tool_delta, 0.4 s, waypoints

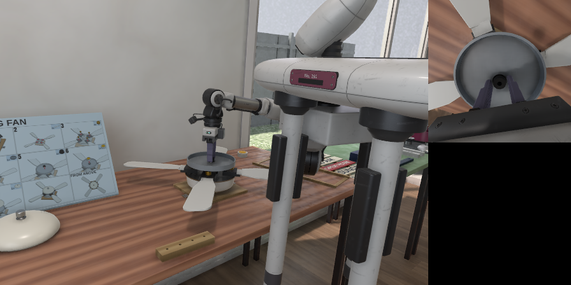R 3 356 1141, 0 100 0, 23 0 97, 32. Base. Camera 490, 1 25 97, 100 -4 0

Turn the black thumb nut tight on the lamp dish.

R500500500500500577482 B500500500
